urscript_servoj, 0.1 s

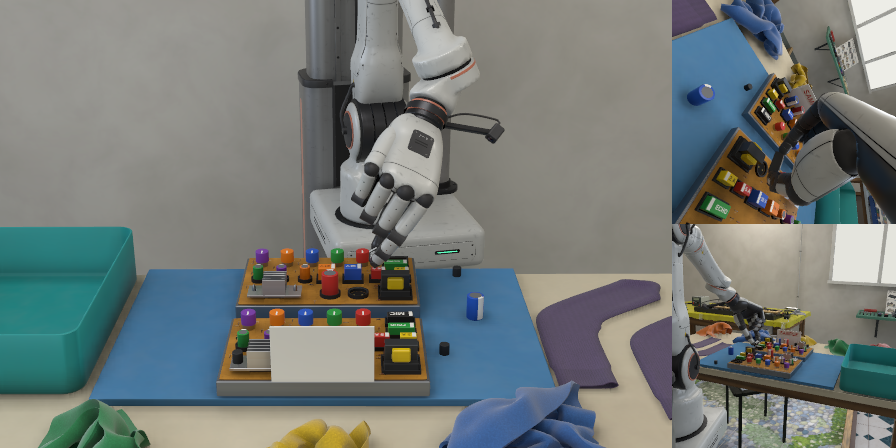R joints -2 -7 124 -64 48 29, 545 -110 110, -11 -43 -90, 97 -25 0, 17, tips 22 40 176, 21 92 178, 9 64 89, -15 61 79, -31 60 72. Torso joints 363. Base. Camera 1850 -422 684, -91 17 -37, 19 98 -1
servoj([-0.0391, -0.1193, 2.1713, -1.1131, 0.8350, 0.5066])
rq_move(223)
set_thumb([0.022, 0.040, 0.176])
set_index([0.021, 0.092, 0.178])
set_middle([0.009, 0.064, 0.089])
set_ring([-0.015, 0.061, 0.079])
set_little([-0.031, 0.060, 0.072])
set_torso([0.363])
set_base([0.000, 0.000, 0.0000])

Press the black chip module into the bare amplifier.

servoj([-0.2498, -0.0461, 2.1488, -1.3376, 1.0976, 0.5869])
rq_move(252)
set_thumb([0.023, 0.048, 0.175])
set_index([0.022, 0.084, 0.176])
set_ring([-0.015, 0.062, 0.079])
set_base([0.000, 0.000, -0.0001])
